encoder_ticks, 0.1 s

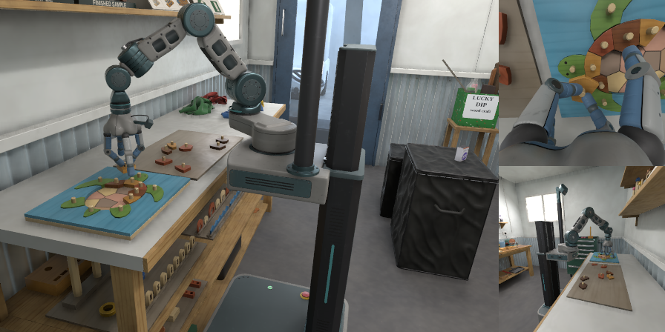R joints 37 -77 31 101 0 48 -4, 503 157 882, 0 0 -100, 73 68 0, 5, tips 0 -11 155, 97 0 156, 0 13 156, -97 0 156. Torso joints 591. Base. Camera -183 1101 1309, 26 -89 -36, -96 -29 3
2473,1171,2404,3194,2049,2595,2008,5,0,-11,155,97,0,156,0,13,156,-97,0,156,591,0,0,2048

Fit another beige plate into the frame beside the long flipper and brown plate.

2402,1195,2440,3132,2050,2618,1969,0,0,7,143,97,0,156,0,-18,134,-98,0,156,591,0,0,2048
